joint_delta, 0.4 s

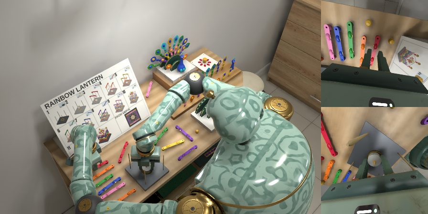R joints 104 -4 -102 90 -118 92 -61, 428 90 39, 0 0 -100, -80 -60 -1, 36. L joints 90 35 -80 79 114 -109 -26, 600 224 38, -1 0 -100, 97 -24 -1, 19. Torso joints 218. Base. Camera -29 555 1166, 42 -50 -76, -77 -64 0

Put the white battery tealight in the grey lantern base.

R500500500500500500500496 L473495502490466528481500 B500500500
